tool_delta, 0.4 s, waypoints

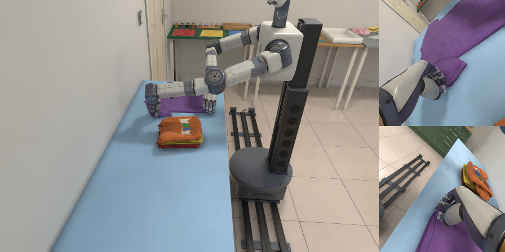R 140 802 1396, 0 100 -1, -8 -1 -100, 8, tips 15 37 122, 21 59 124, 4 62 124, -13 58 122, -28 60 110. L -182 801 1336, -6 100 0, 0 0 -100, 6, tips 16 -39 121, 20 -58 124, 4 -62 124, -12 -60 122, -28 -62 109. Base. Camera 816, 0 55 84, 100 -1 0

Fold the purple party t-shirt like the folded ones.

R499501501500500500504t500496502i500500500m500500501r500498500l500498500 L500500501500500500506t499506503i500499501m500500501r500503500l500504500 B500500500
